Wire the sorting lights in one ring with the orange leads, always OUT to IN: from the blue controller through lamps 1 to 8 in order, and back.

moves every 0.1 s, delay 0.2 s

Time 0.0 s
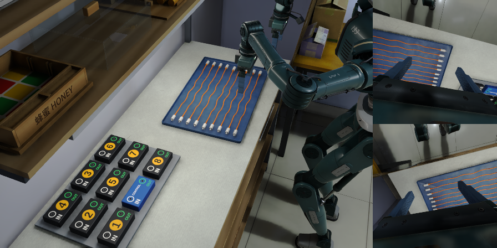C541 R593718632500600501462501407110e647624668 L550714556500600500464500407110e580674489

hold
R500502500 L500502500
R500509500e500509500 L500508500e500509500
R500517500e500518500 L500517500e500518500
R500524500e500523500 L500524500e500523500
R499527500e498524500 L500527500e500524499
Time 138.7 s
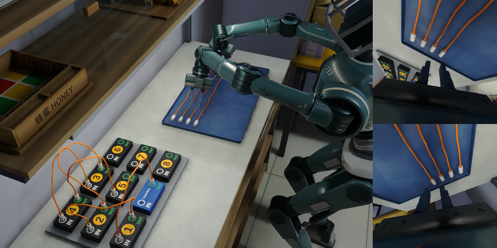C541 R537751657515587547414488549025e604696640 L502750564482586452598516491024e546689526

R508505512512493488500 L502505492483509497500
R506504510510495490500 L501504493486508497500
R504502507508496493500 L500503495489506498500
R504502506504498496500 L500502495
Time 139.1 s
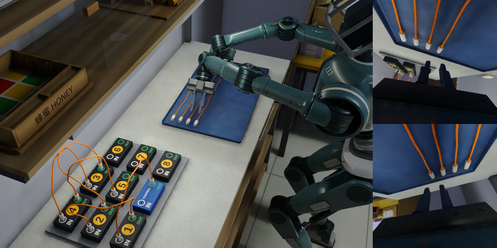C541 R542754664524571566407496537025e602699637 L504753560478571433596505473024e549694533

R503503505 L500503495498501500500
R502503504500500500500 L499502496
hold
hold
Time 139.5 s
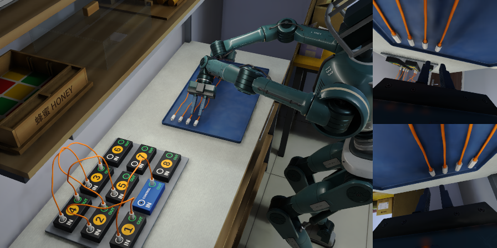C541 R543755667526564572406500534025e602700636 L504754558475564427595500468024e550696534

hold
R499515499 L501515502
R499528499 L501529504
R499529499 L501529504
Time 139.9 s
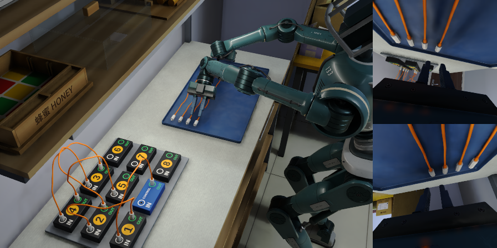C541 R543755667526564572406500533025e602700637 L504755558475564427595500468024e550696534

R499519499 L500519502
R500511499 L500510501
R500506500 L500507500
L500503500
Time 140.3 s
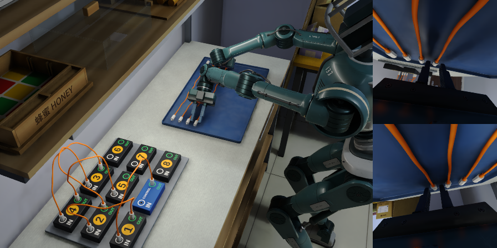C541 R543765667526564572406500534025e601707634 L504764559475564427595500468024e552704537

hold
R499503500500500499476 L500503500500500499476
hold
R500503499
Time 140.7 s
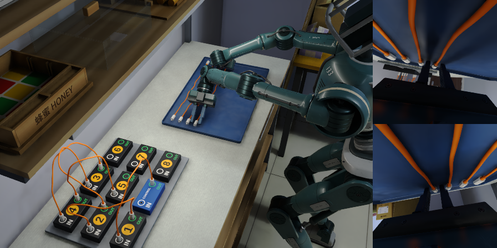C541 R543767667525564572406499534025e601707633 L505766559475564427595501468024e552705538

hold
hold
hold
hold
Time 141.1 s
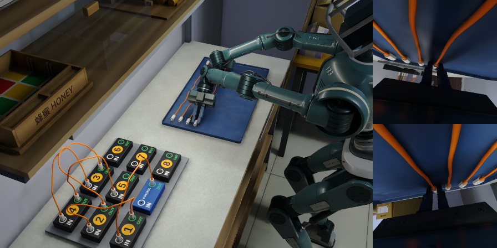C541 R543767667525564573406499534013e600708633 L504766559475564427595500468013e552705538

hold
R501485497498502502500 L507485499503499500500
R501468494496504505500 L513469498506497500500
R498462494495507510500 L518462497511495500500
R494471495493509513500 L522470498513494500500e488463470
R491478498493510514500 L522477500515494500500
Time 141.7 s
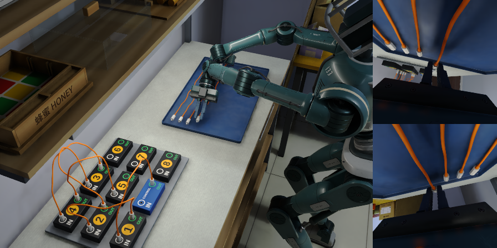C541 R543758665525567570407496537013e602703636 L508758559476568431595503470013e549698533

R491480500493510514500 L522480504515494500500
R492482502493510514500 L521483507515493500500
R492485503493511514500 L521485510515493501500
R492488504493511514500 L521487513515494501500
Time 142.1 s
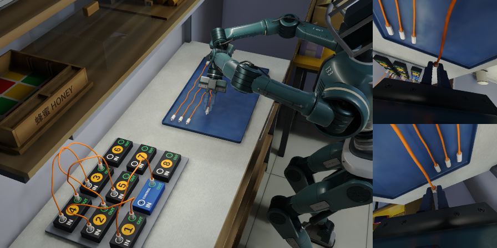C541 R540749664520579558416483551013e604696639 L517748560481581445597509479013e545684521

R492489505493510514500 L521488516515494500500
R493489507493510514500 L520489519515494500500
R493489508493510514500 L520489521515494501500
R493488508493510514500 L519488522515494501500
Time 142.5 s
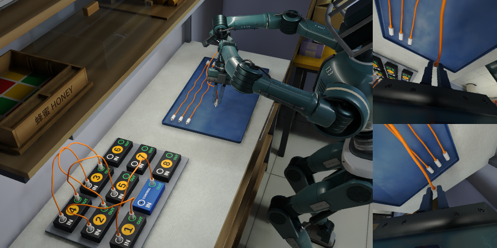C541 R536743666511588546430474566013e606693641 L526743566483591463599514491013e544679514

R493487508493510514500 L518487524515494500500
R493487507493510514500 L517487528515494500500
R492487506493510514500 L515487532515494501500
R491486505493511514500 L512487536515494501500
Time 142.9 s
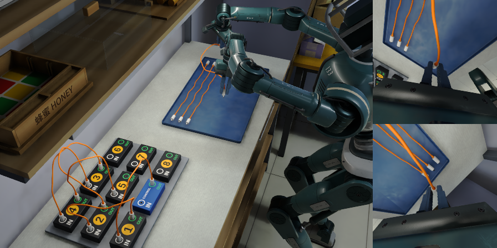C541 R533738669498594535446470579013e609691645 L534737576484597483599517503013e544677511

R489486504493511514500 L509486539515494501500
R488486503493510514500 L505487543515494501500e507496516
R487487501493510515500 L502487546515494501500
R486487500493510515500 L498487547515494501500
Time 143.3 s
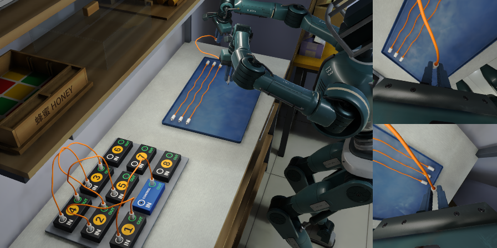C541 R529732671484595525466470589013e612689648 L538732592483598503597516516013e546676514

R486488500493510514500 L495488548515494501500
R487489499493510514500 L493489548516494501500
R489490498493511514500 L493490546516494501500
R490491497493511514500 L493490543516495501500
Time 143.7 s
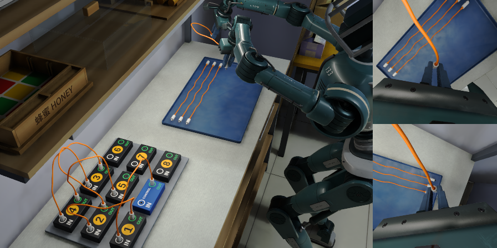C541 R524727671469593519483475595013e615689651 L537727609481596520595514527013e549676524

R491492496493510514500 L493492539515495501500
R493493495493510514500 L493493534515494501500
R496494494493510514500 L494494529515494501500
R497496493493510514500 L495496523516494501500
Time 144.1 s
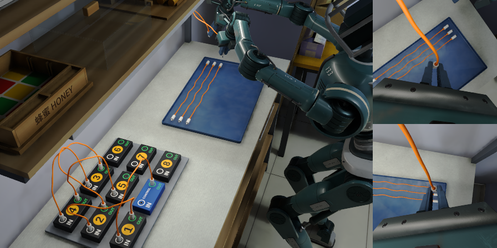C541 R519722669452586514505486599013e619690655 L533722629476588541592507538013e552678532

R498498493493510513500 L497498517515494501500
R499499496496506509500 L499499509509496501500
hold
hold
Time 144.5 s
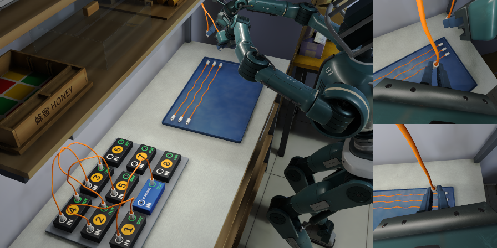C541 R518721666438577513520499598013e626693661 L531721638470577556588500547013e552680533

hold
hold
R500500500 B500502501
B501506503
